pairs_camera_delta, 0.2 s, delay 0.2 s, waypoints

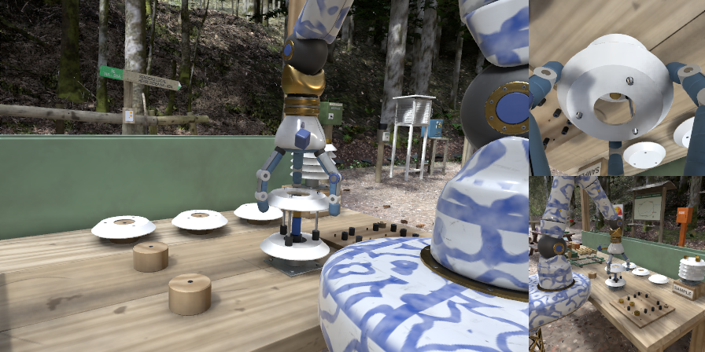R 57 45 670, -4 99 16, -84 -12 53, 116, tips 0 -70 147, 57 30 146, -57 30 147. Camera 266, 4 -99 -16

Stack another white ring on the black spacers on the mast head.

position x=-1 y=+30 z=+5 rotation rx=-0.1 ry=-0.8 rz=-0.1 grip=-15 thumb thumb_x=+0 thumb_y=+7 thumb_z=+1 index index_x=-6 index_y=-4 index_z=+1 middle middle_x=+7 middle_y=-5 middle_z=+1
